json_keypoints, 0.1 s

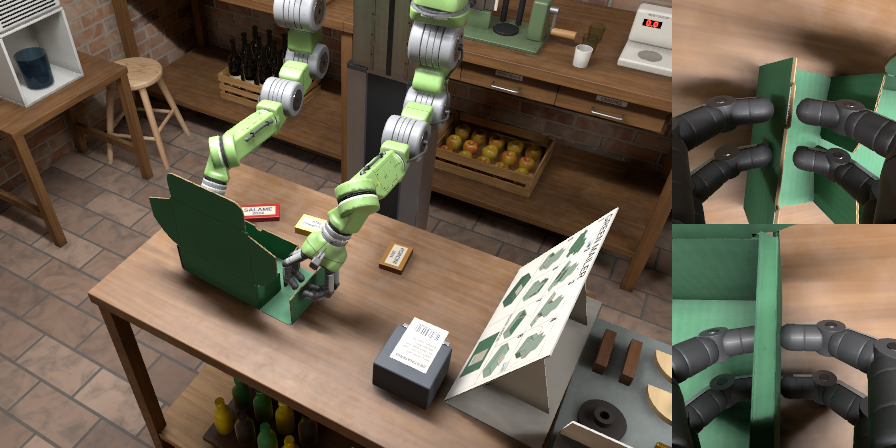R 672 -126 21, 61 -1 -79, 1 -100 1, 6, tips 17 -17 128, 18 5 127, -18 4 125, -18 -18 126. L 675 192 70, 39 -31 -87, 8 -93 37, 13, tips 18 15 130, 18 -14 131, -18 -16 132, -18 14 130. Base. Camera 1394 731 1071, -63 -39 -67, -53 85 -1
{"right": {"points": [598.5, -125.2, 115.8, 672.1, -112.9, 21.0, 672.3, -138.7, 21.3], "thumb": [17.4, -16.9, 127.5], "index": [18.4, 4.8, 126.5], "middle": [-18.4, 3.9, 125.2], "ring": [-18.4, -18.1, 126.2]}, "left": {"points": [628.3, 229.3, 174.2, 676.0, 176.7, 76.1, 673.6, 207.5, 64.0], "thumb": [18.2, 14.7, 130.2], "index": [18.4, -14.4, 130.6], "middle": [-18.4, -15.9, 132.3], "ring": [-18.4, 14.3, 130.1]}, "base": [0.0, 0.0, 0.000]}

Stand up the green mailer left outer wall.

{"right": {"points": [597.8, -124.1, 105.0, 671.0, -115.5, 9.7, 671.2, -135.5, 10.1], "thumb": [18.3, -5.6, 120.4], "index": [17.9, -11.5, 114.3], "middle": [-18.4, -11.0, 114.5], "ring": [-19.4, -3.7, 119.6]}, "left": {"points": [629.9, 212.9, 164.9, 674.4, 177.8, 57.8, 675.2, 210.6, 52.6], "thumb": [18.2, 14.3, 130.0], "index": [18.4, -14.7, 130.7], "middle": [-18.4, -17.9, 132.9], "ring": [-18.4, 13.6, 130.0]}, "base": [0.0, 0.2, 0.000]}
